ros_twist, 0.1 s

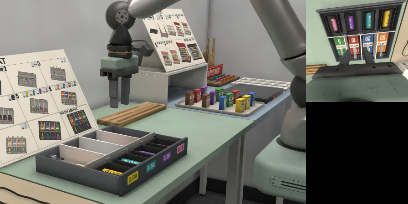R 469 324 165, 1 0 -100, 0 100 0, 40. Base. Camera -153 1224 415, 49 -84 -22, -86 -50 2

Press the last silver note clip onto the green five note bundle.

twist: {linear: {x: -0.031, y: 0.022, z: 0.020}, angular: {x: 0.00, y: 0.00, z: 0.00}}
gripper: {position: 0.040}
cmd_vel: {linear: {x: 0.000, y: 0.000}, angular: {z: 0.00}}
